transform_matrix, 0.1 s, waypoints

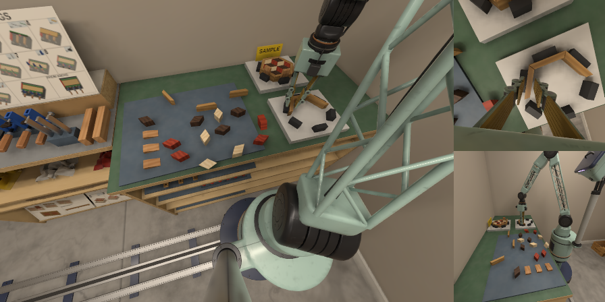R 491 -243 72, 0 0 -100, -50 -86 0, 28. Base. Head -15 61. Camera 43 193 574, 47 -12 -87, -25 -97 0
matrix: 0.863 -0.505 0.003 0.491 -0.505 -0.863 0.003 -0.243 0.001 -0.005 -1.000 0.072; gripper: 0.028
base: 0.000 0.000 0.000
head: -0.256 1.062

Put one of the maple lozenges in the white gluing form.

matrix: 0.863 -0.505 -0.003 0.491 -0.505 -0.863 -0.003 -0.242 -0.001 0.004 -1.000 0.081
